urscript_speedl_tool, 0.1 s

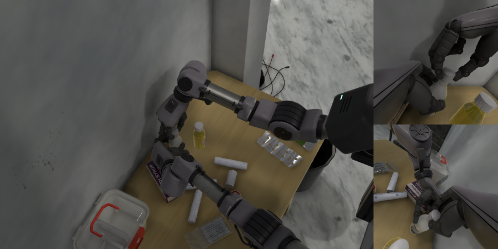R -91 1466 896, 0 100 0, -72 0 -70, 19, tips 15 30 123, 22 65 125, 5 65 125, -12 43 55, -28 40 50. L -95 1526 893, 40 57 72, 87 1 -49, 38, tips 16 -20 124, 23 -72 125, 5 -73 125, -12 -43 55, -28 -40 51. Base. Camera 1600, -3 85 53, 100 4 0

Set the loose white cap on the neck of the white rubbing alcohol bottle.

speedl(in_tool([-0.001, 0.001, 0.020, 0.00, 0.00, 0.00]), a=5) # right
rq_move(245) # right
set_thumb([0.000, 0.000, 0.000]) # right
set_index([0.000, 0.000, 0.000]) # right
set_middle([0.000, 0.000, 0.000]) # right
set_ring([0.000, 0.000, 0.000]) # right
set_little([0.000, 0.000, 0.000]) # right
speedl(in_tool([0.000, 0.000, 0.000, 0.00, 0.00, 0.00]), a=5) # left
rq_move(194) # left
set_thumb([0.001, -0.009, -0.008]) # left
set_index([0.000, 0.000, 0.000]) # left
set_middle([0.000, 0.000, 0.000]) # left
set_ring([0.000, 0.000, 0.000]) # left
set_little([0.000, 0.000, 0.000]) # left
set_base([0.000, 0.000, 0.00])
